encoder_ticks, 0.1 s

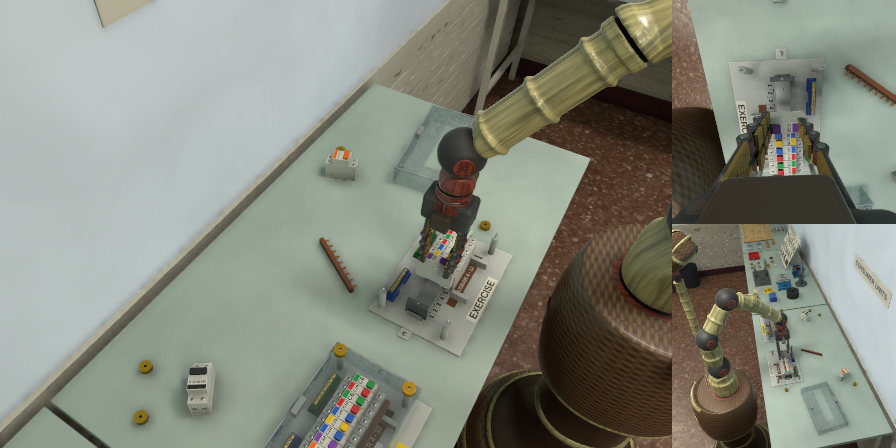R joints -15 -4 34 108 0 41 -63, 463 116 117, 1 0 -100, 98 -20 1, 43. Torso joints 246. Base. Camera 421 829 975, 23 -63 -74, -94 -34 0
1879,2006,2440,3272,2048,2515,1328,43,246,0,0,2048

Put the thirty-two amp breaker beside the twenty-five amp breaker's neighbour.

1879,2006,2442,3274,2047,2511,1329,33,246,0,0,2048
